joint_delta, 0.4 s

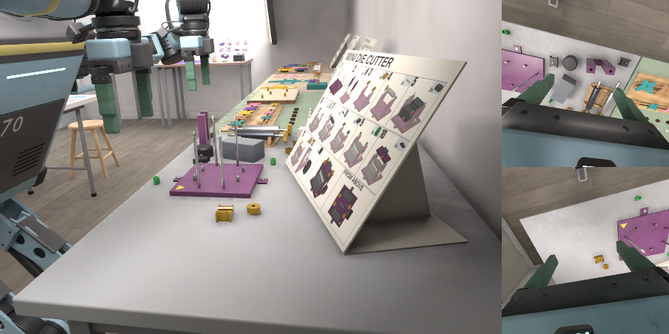R joints 146 38 -95 113 111 -92 75, 442 -146 191, 0 0 -100, 0 100 0, 110. L joints 122 62 -65 121 103 -111 61, 420 296 189, 1 0 -100, 0 100 0, 110. Torso joints 335. Base. Camera 748 -718 311, -18 93 -33, 98 18 -4

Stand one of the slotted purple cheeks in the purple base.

R501501501502501500502500 L501501501502502500502500 B590534502
